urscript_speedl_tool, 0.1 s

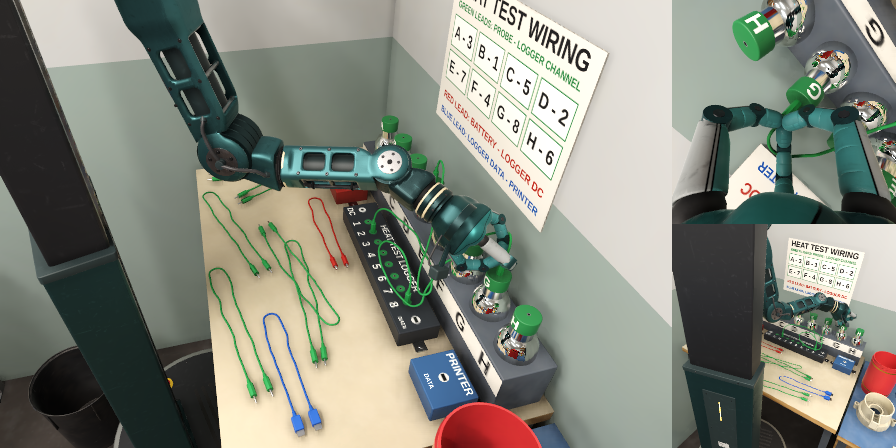R 282 574 572, 74 67 -6, -26 36 90, 2, tips 0 -11 135, 6 3 133, -9 5 136. Base. Camera 797, 1 65 76, 100 -1 0

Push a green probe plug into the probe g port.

speedl(in_tool([0.000, 0.000, 0.000, 0.00, 0.00, 0.00]), a=5)
rq_move(217)
set_thumb([0.000, -0.018, -0.006])
set_index([0.000, 0.000, 0.000])
set_middle([-0.011, 0.011, -0.009])
set_base([0.000, 0.000, 0.00])
